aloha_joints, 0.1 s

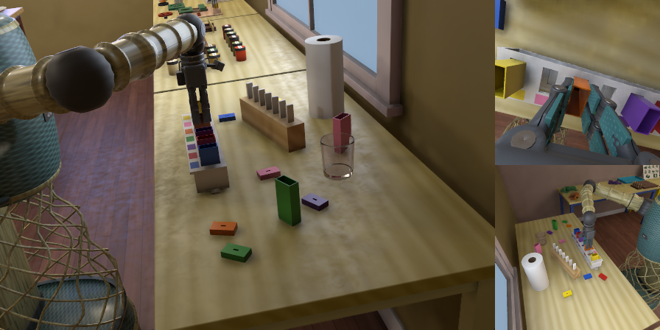R joints 105 37 81 115 102 86 -112, 639 -46 104, -1 0 -100, 15 -99 0, 24. Torso joints 554. Camera 802 -1383 604, -3 89 -45, 99 -2 -11
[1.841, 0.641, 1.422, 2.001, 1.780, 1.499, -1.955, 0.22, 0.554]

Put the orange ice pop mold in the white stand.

[1.840, 0.641, 1.421, 2.001, 1.778, 1.498, -1.956, 0.39, 0.554]
